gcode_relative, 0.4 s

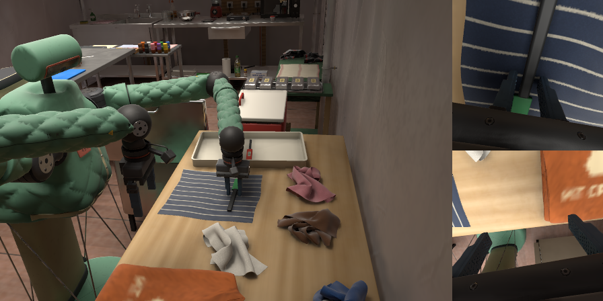R 496 -407 217, 0 0 -100, 0 -100 0, 110. L 694 -74 17, 0 0 -100, -100 10 0, 30. Base. Camera 799 -1165 746, -10 88 -46, 99 9 -4

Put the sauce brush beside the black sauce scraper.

T2 G91 G1 X-0.6 Y3.7 Z37.6 A0.0 B0.0 C0.0 S32.9
